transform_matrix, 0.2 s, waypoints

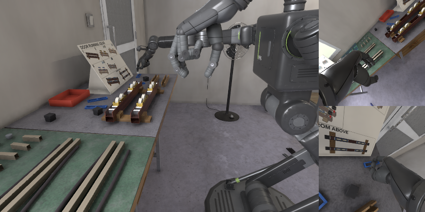R 680 -502 901, 0 0 -100, 74 -68 0, 0, tips 32 78 95, 29 110 121, 5 40 64, -10 37 58, -22 37 55. L 351 399 1105, 0 -1 -100, -98 18 0, 33, tips 15 -23 124, 24 -71 125, 6 -71 125, -10 -40 66, -22 -39 60. Base. Camera 364 809 1196, 15 -91 -38, -99 -15 -3
right matrix: 0.678 0.735 0.000 0.680 0.735 -0.678 -0.001 -0.502 -0.001 0.000 -1.000 0.901; gripper: 0.000; thumb: 0.032 0.078 0.095; index: 0.029 0.110 0.121; middle: 0.005 0.040 0.064; ring: -0.010 0.037 0.058; little: -0.022 0.037 0.055
left matrix: -0.176 -0.984 0.003 0.351 -0.984 0.176 -0.007 0.399 0.007 -0.004 -1.000 1.105; gripper: 0.033; thumb: 0.015 -0.023 0.124; index: 0.024 -0.071 0.125; middle: 0.006 -0.071 0.125; ring: -0.010 -0.040 0.066; little: -0.022 -0.039 0.060
base: 0.000 0.000 0.000

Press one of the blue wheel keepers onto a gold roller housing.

right matrix: 0.678 0.735 0.000 0.681 0.735 -0.678 0.000 -0.502 -0.001 0.000 -1.000 0.900; index: 0.029 0.109 0.121; middle: 0.005 0.041 0.064; little: -0.021 0.037 0.055
left matrix: -0.176 -0.984 0.005 0.350 -0.984 0.176 -0.008 0.399 0.007 -0.006 -1.000 1.105; gripper: 0.034; thumb: 0.015 -0.022 0.124; middle: 0.006 -0.072 0.125; little: -0.021 -0.039 0.060
